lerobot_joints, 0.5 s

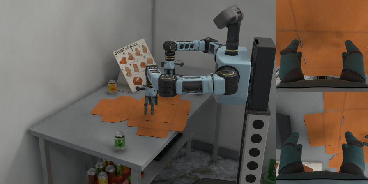R joints 67 76 -63 119 93 -93 -42, 400 -289 113, -3 11 -99, 9 99 11, 112, tips 19 -66 131, 19 66 131, -19 66 131, -19 -66 131. L joints 86 14 -94 85 -94 85 -20, 470 -6 51, 0 0 -100, -2 -100 0, 112, tips 19 66 131, 19 -66 131, -19 -66 131, -19 66 131. Torso joints 615. Base. Camera 163 1829 922, 19 -90 -38, -98 -20 0
{"right_j1.pos": 67.5, "right_j2.pos": 75.5, "right_j3.pos": -63.4, "right_j4.pos": 119.3, "right_j5.pos": 93.2, "right_j6.pos": -93.5, "right_j7.pos": -42.4, "right_grip.pos": 100, "right_thumb_x.pos": 18.6, "right_thumb_y.pos": -65.9, "right_thumb_z.pos": 131.2, "right_index_x.pos": 18.6, "right_index_y.pos": 65.7, "right_index_z.pos": 131.2, "right_middle_x.pos": -18.6, "right_middle_y.pos": 65.7, "right_middle_z.pos": 131.2, "right_ring_x.pos": -18.6, "right_ring_y.pos": -65.7, "right_ring_z.pos": 131.2, "left_j1.pos": 86.0, "left_j2.pos": 13.6, "left_j3.pos": -93.9, "left_j4.pos": 84.6, "left_j5.pos": -93.7, "left_j6.pos": 84.5, "left_j7.pos": -20.1, "left_grip.pos": 100, "left_thumb_x.pos": 18.6, "left_thumb_y.pos": 66.1, "left_thumb_z.pos": 131.0, "left_index_x.pos": 18.6, "left_index_y.pos": -66.1, "left_index_z.pos": 131.1, "left_middle_x.pos": -18.6, "left_middle_y.pos": -66.1, "left_middle_z.pos": 131.1, "left_ring_x.pos": -18.6, "left_ring_y.pos": 66.1, "left_ring_z.pos": 131.0, "t1.pos": 614.7, "forward.pos": 0.0, "left.pos": 0.0, "turn_left.pos": 0.0}

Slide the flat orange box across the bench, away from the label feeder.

{"right_j1.pos": 83.8, "right_j2.pos": 67.3, "right_j3.pos": -82.1, "right_j4.pos": 119.0, "right_j5.pos": 89.1, "right_j6.pos": -92.9, "right_j7.pos": -36.8, "right_grip.pos": 100, "right_thumb_x.pos": 18.6, "right_thumb_y.pos": -65.8, "right_thumb_z.pos": 131.2, "right_index_x.pos": 18.6, "right_index_y.pos": 65.7, "right_index_z.pos": 131.2, "right_middle_x.pos": -18.6, "right_middle_y.pos": 65.7, "right_middle_z.pos": 131.2, "right_ring_x.pos": -18.6, "right_ring_y.pos": -65.7, "right_ring_z.pos": 131.2, "left_j1.pos": 85.9, "left_j2.pos": 13.6, "left_j3.pos": -93.9, "left_j4.pos": 84.5, "left_j5.pos": -93.7, "left_j6.pos": 84.5, "left_j7.pos": -20.0, "left_grip.pos": 100, "left_thumb_x.pos": 18.6, "left_thumb_y.pos": 66.1, "left_thumb_z.pos": 131.0, "left_index_x.pos": 18.6, "left_index_y.pos": -66.1, "left_index_z.pos": 131.1, "left_middle_x.pos": -18.6, "left_middle_y.pos": -66.1, "left_middle_z.pos": 131.1, "left_ring_x.pos": -18.6, "left_ring_y.pos": 66.1, "left_ring_z.pos": 131.0, "t1.pos": 615.7, "forward.pos": -0.2, "left.pos": 0.2, "turn_left.pos": 0.0}
